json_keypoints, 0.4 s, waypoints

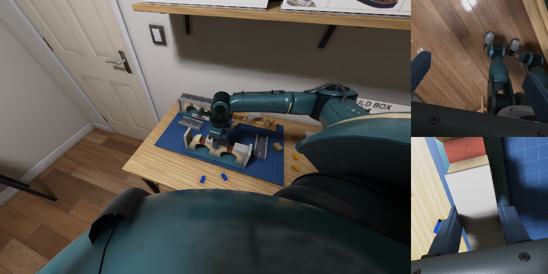R 414 -248 923, 0 0 -100, 69 -73 0, 40. L 300 301 1193, 0 0 -100, 0 -100 0, 110. Base. Head -26 50. Camera 98 -34 1410, 57 -28 -77, -44 -90 0
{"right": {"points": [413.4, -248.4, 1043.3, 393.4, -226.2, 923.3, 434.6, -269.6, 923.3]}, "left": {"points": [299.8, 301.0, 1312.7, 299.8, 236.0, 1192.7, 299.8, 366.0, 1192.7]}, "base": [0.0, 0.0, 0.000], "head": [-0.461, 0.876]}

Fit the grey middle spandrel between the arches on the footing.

{"right": {"points": [413.6, -247.9, 1043.2, 389.3, -220.9, 923.2, 439.4, -273.7, 923.2]}, "left": {"points": [299.8, 301.1, 1312.7, 299.7, 236.1, 1192.7, 299.7, 366.1, 1192.7]}, "base": [0.1, 0.1, 0.000], "head": [-0.460, 0.874]}
